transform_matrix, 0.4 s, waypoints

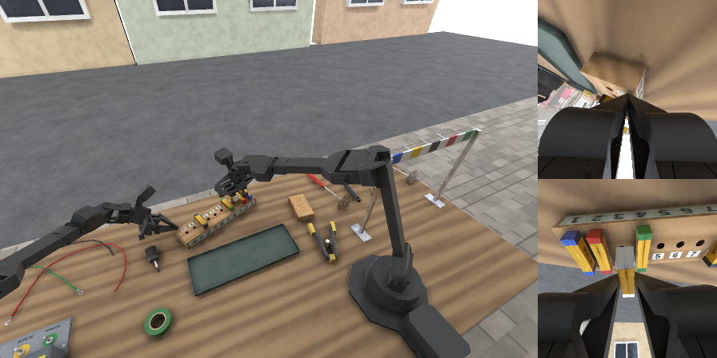R 536 -171 895, 48 16 -86, -32 95 0, 15. L 502 39 849, -12 -80 -59, 91 15 -39, 0. Camera -83 -35 1478, 70 -32 -64, -42 -91 0
right matrix: -0.817 -0.324 0.478 0.536 -0.279 0.946 0.164 -0.171 -0.505 0.001 -0.863 0.895; gripper: 0.015
left matrix: -0.395 0.910 -0.122 0.502 0.586 0.148 -0.796 0.039 -0.707 -0.386 -0.592 0.849; gripper: 0.000

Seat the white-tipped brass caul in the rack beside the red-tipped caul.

right matrix: -0.819 -0.320 0.476 0.537 -0.276 0.947 0.163 -0.177 -0.503 0.002 -0.864 0.885; gripper: 0.005
left matrix: -0.394 0.911 -0.122 0.502 0.588 0.148 -0.795 0.039 -0.706 -0.385 -0.594 0.849
